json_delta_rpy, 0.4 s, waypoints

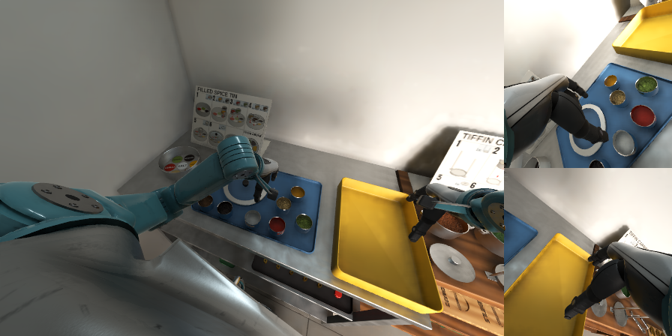R 488 -179 224, 0 0 -100, 100 0 0, 96, tips 15 -12 123, 21 106 124, 4 106 125. L 395 179 184, 0 0 -100, -100 1 0, 55, tips 15 1 124, 16 -95 125, 6 -43 74. Base. Head 33 46. Camera 109 43 600, 58 38 -72, 54 -84 0

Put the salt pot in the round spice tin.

{"right": {"position": {"x": 0.0, "y": 0.1, "z": -0.1}}, "left": {"position": {"x": 43.4, "y": 49.5, "z": -25.8}, "rotation": {"roll": -0.3, "pitch": -0.1, "yaw": -10.6}, "grip": 0.48, "thumb": {"thumb_x": -1.0, "thumb_y": -5.8, "thumb_z": -0.1}, "index": {"index_x": -1.0, "index_y": 5.6, "index_z": -0.1}, "middle": {"middle_x": 0.0, "middle_y": 0.0, "middle_z": -0.1}}, "base": {"forward": -0.2, "left": 0.2, "turn_left": 0.0}}
